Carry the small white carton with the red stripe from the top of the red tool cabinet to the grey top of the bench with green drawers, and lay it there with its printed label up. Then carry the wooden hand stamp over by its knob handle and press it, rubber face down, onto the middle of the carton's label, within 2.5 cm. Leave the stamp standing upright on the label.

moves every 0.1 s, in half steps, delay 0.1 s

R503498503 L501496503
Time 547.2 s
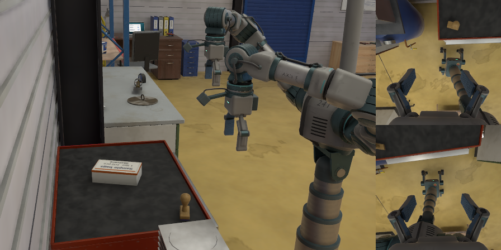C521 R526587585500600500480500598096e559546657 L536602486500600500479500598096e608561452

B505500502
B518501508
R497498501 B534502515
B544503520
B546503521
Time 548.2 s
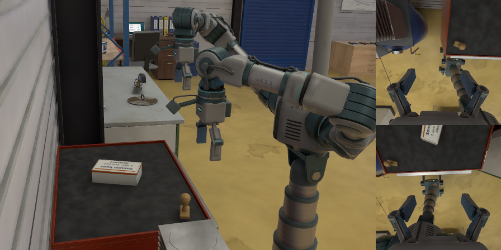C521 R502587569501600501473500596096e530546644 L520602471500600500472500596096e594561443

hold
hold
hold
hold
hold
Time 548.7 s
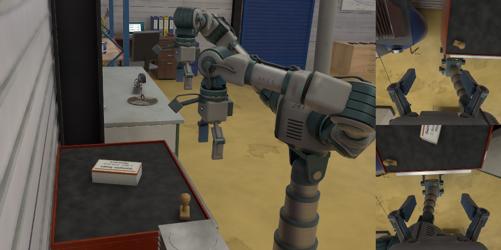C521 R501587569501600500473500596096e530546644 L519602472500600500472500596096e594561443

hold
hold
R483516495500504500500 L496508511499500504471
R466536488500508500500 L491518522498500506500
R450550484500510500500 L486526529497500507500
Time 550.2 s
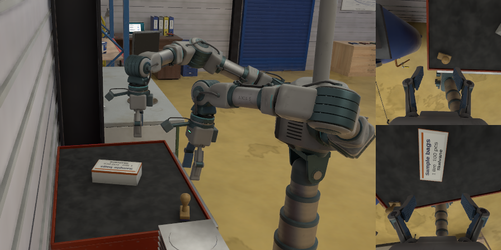C521 R464626556501600500494500600096e513567622 L508627492484599495473500596067e582564447

R445570482499510502500 L491536522499500508500
R453562483499510504500 L495530517498500510500
R465554486499510504500 L497524512498500510500
R477540493499510502500 L499518508497500507500
R486528497499510502500 L500514506497500507500
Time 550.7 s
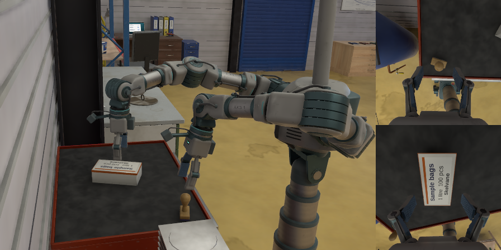C521 R451644551501600500503500600096e510582608 L506636496476597493473500596067e578566448

R494514500 L500506506
hold
hold
hold
hold
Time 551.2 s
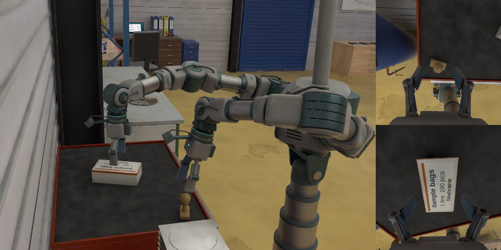C521 R450647550500600500507500600096e509585605 L506638497474596492473500596067e577567448

hold
R505496504
R506494507 L503494503
hold
hold
hold
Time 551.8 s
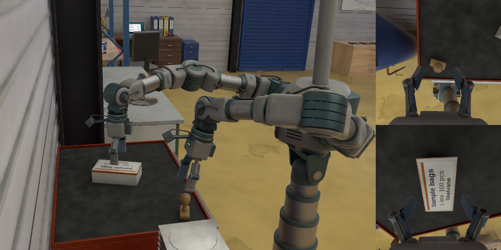C521 R450647551500600500507500600096e509585606 L506638497474596492473500596067e578567449

R501512503 L502512501
R499526502 L503526503e490508503
R499538504 L503538503
R500544504 L501542503
R503544503 L501540503
R504536501 L501534503
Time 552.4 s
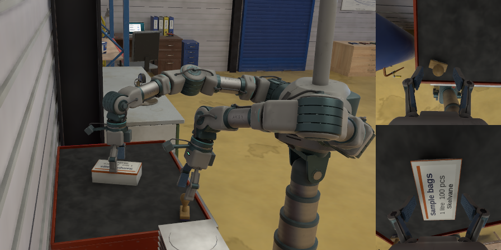C521 R449655551500600500507500600096e509590605 L506646497474596492473500596067e576570449

R503526503500502500500 L504524501
R503516503 L503516503
R506508502 L501506503
L501500503
R503496503
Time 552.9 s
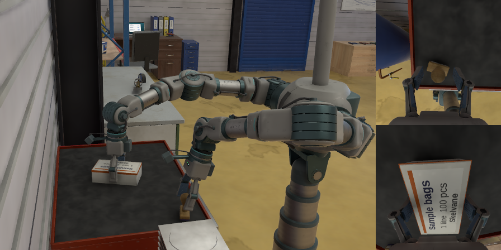C521 R449662550500600500507500600096e508593605 L506653497474596492473500596067e574573448

R503496503499500502483 L502496501500500500460
R503496503 L502496501500500500460
R503496503500500500500 L501496503500500500460
L503498503500500500460
L503498503500500500469
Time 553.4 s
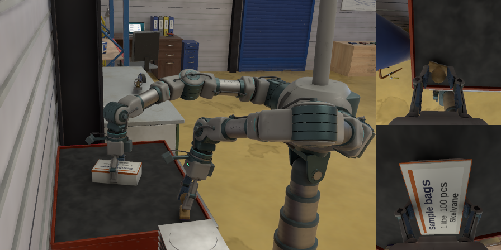C521 R449662551500600500507500600083e508593605 L506653497474596492473500596028e574573448

hold
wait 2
R507472503 L502480501
R514446502e504468500 L503462499e508482501
R532428502 L507446494
R549424500 L514442491
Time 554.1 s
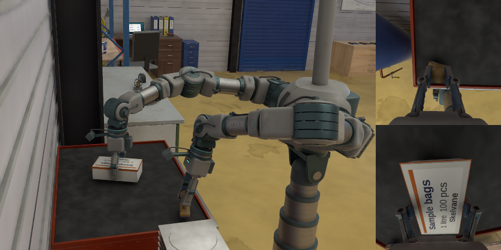C521 R450657550500600500507500600083e508589606 L506649497474596493473500596027e575571448

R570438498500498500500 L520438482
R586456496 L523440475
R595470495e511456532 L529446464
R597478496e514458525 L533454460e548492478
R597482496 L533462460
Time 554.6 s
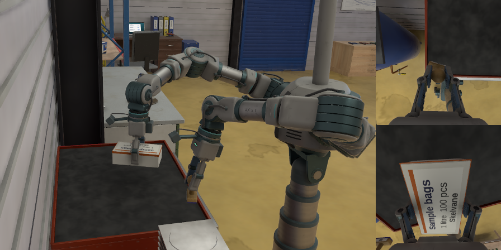C521 R469644549499600500507500600083e511573617 L511634491474596493473500596027e586567443

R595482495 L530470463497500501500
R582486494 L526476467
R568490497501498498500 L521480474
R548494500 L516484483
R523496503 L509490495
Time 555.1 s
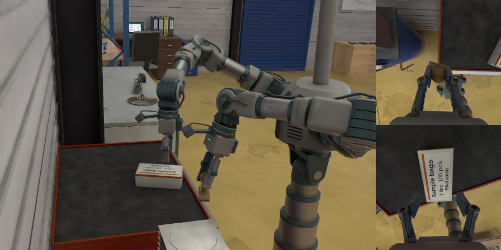C521 R493640547499600501506500600079e515564623 L519626480473596492473500596027e599568437

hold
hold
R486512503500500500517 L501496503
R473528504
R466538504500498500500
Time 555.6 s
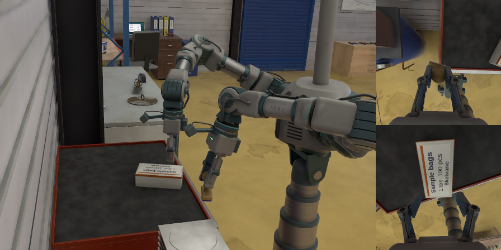C521 R493641547500600501506499600079e514565622 L520626479473596492473500596027e599568437

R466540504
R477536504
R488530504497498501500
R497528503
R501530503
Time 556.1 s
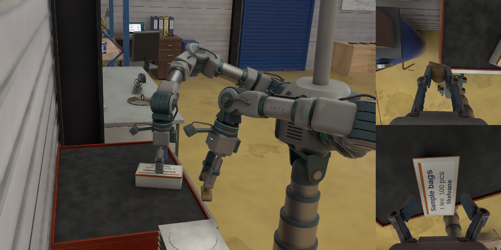C521 R486652548500600500504500600096e511572621 L519626479473596492473500596027e599568437

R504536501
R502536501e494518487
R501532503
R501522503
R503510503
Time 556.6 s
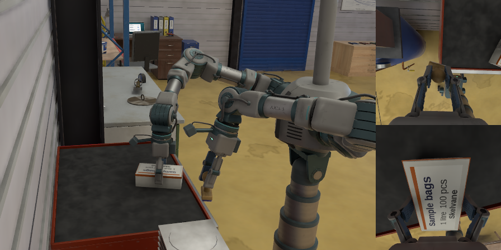C521 R486662548500600500504500600096e510576619 L520626479473596492473500596027e599568437

hold
hold
R501496503500500500482
hold
hold
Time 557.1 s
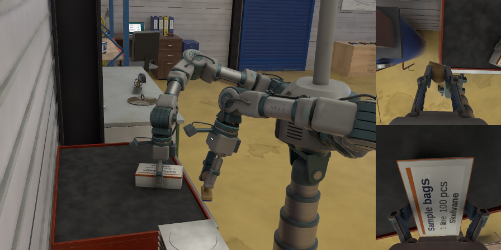C521 R486663548500600500504500600093e509577619 L520626479473596492473500596027e599568437

hold
hold
hold
R504472501
R508446501500502500500
R516424502
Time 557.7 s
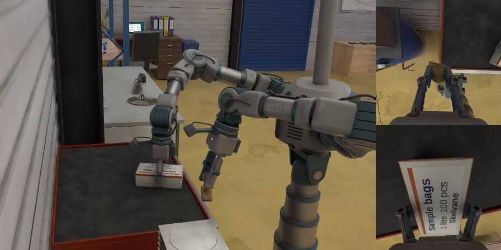C521 R486662548500600500504500600083e510576619 L519626479473596492473500596027e599568437

R527418502500502500500
R534424501e517458505
R539442500
R534460501500502500500
R528472500
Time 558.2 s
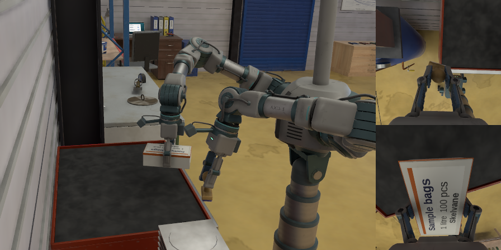C521 R493643547500600500506500600083e514565622 L520626479473596492473500596027e599568437

R516486502
hold
hold
R501496503
hold
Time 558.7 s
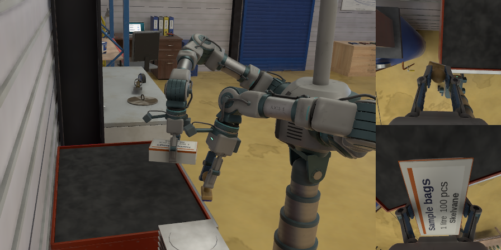C521 R497640547500600500507500600083e515563623 L519626479473596492473500596027e599568437

B500497498
B500490496
B501483493
B501476490
B501469486
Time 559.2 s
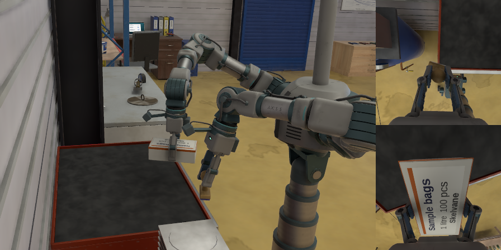C521 R496640551500600501508499600083e515563628 L518626483473596493474500597027e596568441

B501463484
B501458481
B501453479
B501448477
B501444475
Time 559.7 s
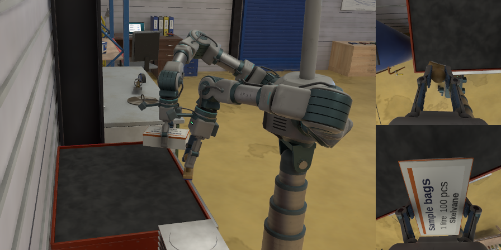C521 R488640580500600500514500599083e513563656 L506626511473596494480500598027e581567463

B501440473
B501436471
B501433470
B501430469
R502496505 B501429468
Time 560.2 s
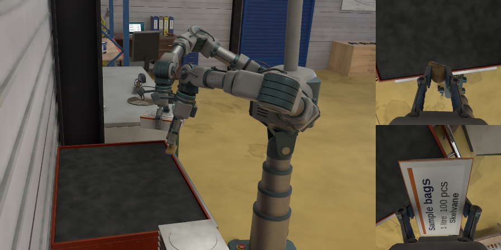C521 R481640626500600500525500597083e513563698 L491626555472596497491500600027e561568500

B501428468
B501428468
B501429468
B501430468
B501431469
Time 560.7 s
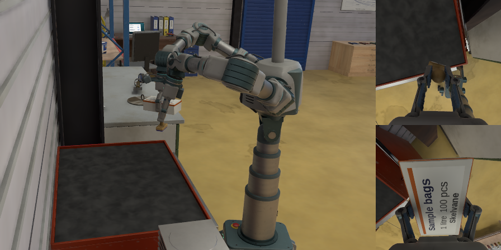C521 R479640686500600500537500593083e522563757 L480626614472596501504500600027e540568554

B501434471
B501437471
B501440473
B501445475
B501449478
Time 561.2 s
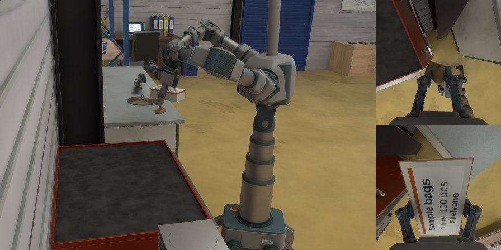C521 R483640729500600500547500588083e531563791 L476626658472596503514500599027e532568587

B501455480
B501460482
B500466484
B500472487
B501479491
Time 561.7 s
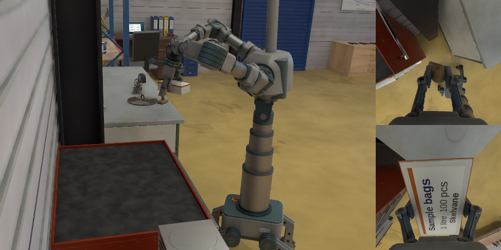C521 R489640762500600499553501585083e541563820 L477626692473596505521501598027e527568616

B501486494
B500493497
hold
hold
hold
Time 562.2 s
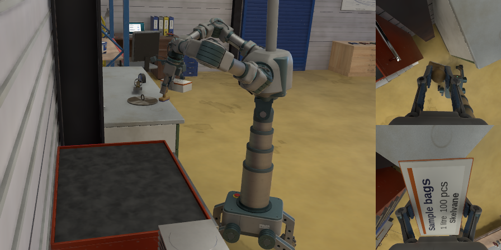C521 R491640771500600500555500584083e544563827 L477626701473596506523501597027e526569624

hold
hold
hold
hold
hold
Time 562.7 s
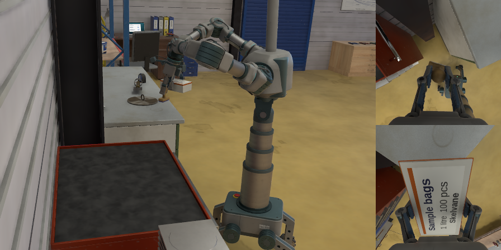C521 R490640770500600500555500584083e544563828 L477626700473596506523500597027e526568624

hold
hold
R477502508
R451508515
R430516519
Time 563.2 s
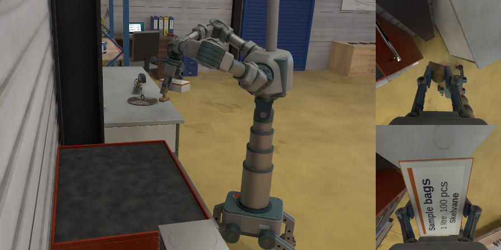C521 R485641772500600500555500584083e542566826 L477626700473596506523500597027e526568624

R419522524
R418534523
R422548523
R434564519e463564457
R447578515499500502500e470566458
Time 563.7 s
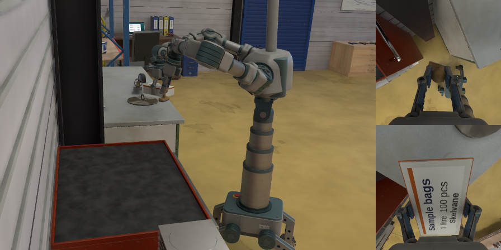C521 R465651777501600500555500584083e534577819 L477626700473596506523500597027e526568624

R465582512
R482580508
R492568503
R499556502
R504540501
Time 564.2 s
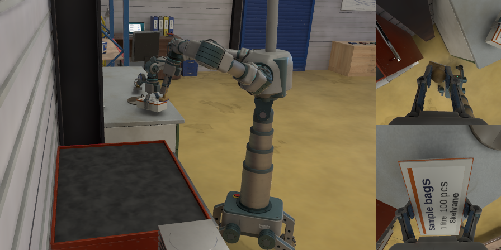C521 R458674779500600500554500584083e528595812 L477626700473596506523500597027e526568624

R504526501
R504512501
hold
hold
hold
R504504501500500500513
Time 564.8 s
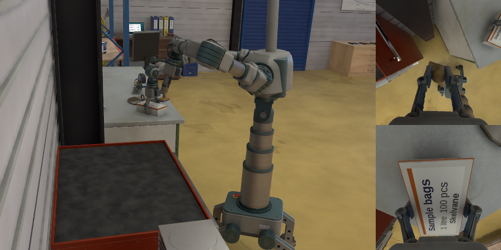C521 R458677779500600500554500584083e527597811 L477626700473596506523500597027e526568624

hold
hold
hold
R504478501
R504450501
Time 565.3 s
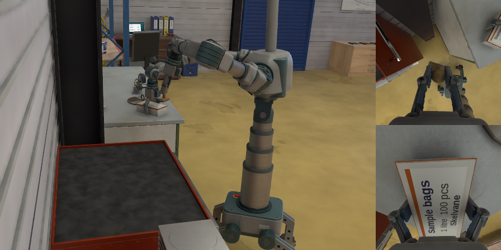C521 R458678779500600500554500584096e527598811 L477626700473596506523500597027e526568624

R504424501 L500498517
R506406502 L494502543
R513398512 L485504569
R524398527e519440523 L479506591e451480584
R539408543 L476508602e450482597
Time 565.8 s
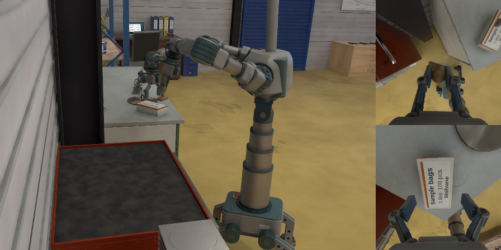C521 R460653781500600500554500584096e531582817 L474628713473596506523501597027e518565637

R553426562 L475508606e453492600
R565452574 L476510607e457502601
R570470582 L475510606502500501500e463508604
R572482585 L475510606e469512604
R573486586 L475510604e475518606
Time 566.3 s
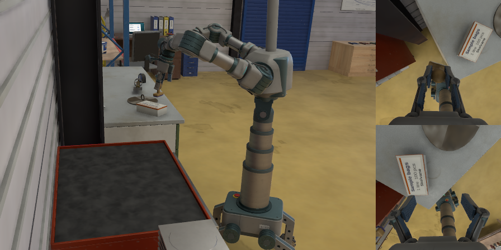C521 R474641798499600500555501584096e543572834 L467631739474596505523501597027e509563659

R574486584 L474510604e480522608
R574486584 L474512604e486530611
R574486584 L474518602e491538608
R572488583 L476530596502500501500e495548608
R566488576 L479540580e501548593
